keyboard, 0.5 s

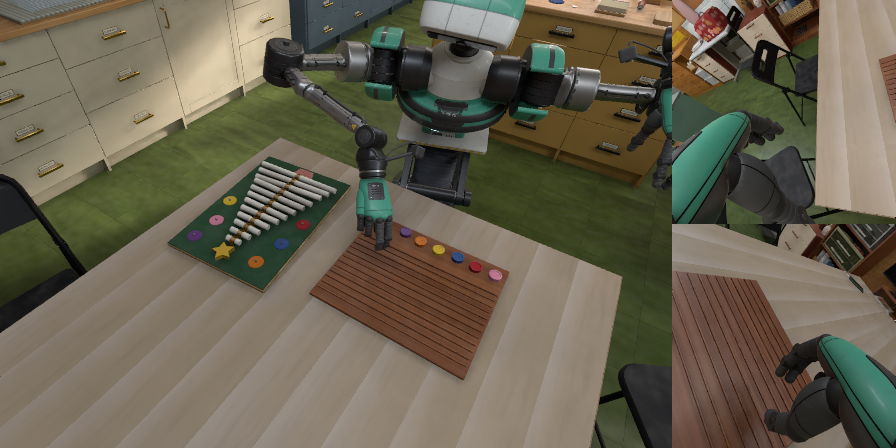R 110 660 632, 1 100 -6, 7 -6 -100, 39, tips 15 20 125, 23 73 125, 7 74 125, -10 40 66, -21 39 60. L 602 442 625, 0 100 0, 8 0 100, 96, tips 15 12 123, 21 -106 124, 4 -106 125, -13 -107 122, -28 -104 102. Base. Camera 760, 1 70 71, 100 -2 0

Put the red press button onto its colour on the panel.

R> d115 f10 s6 i2 e5
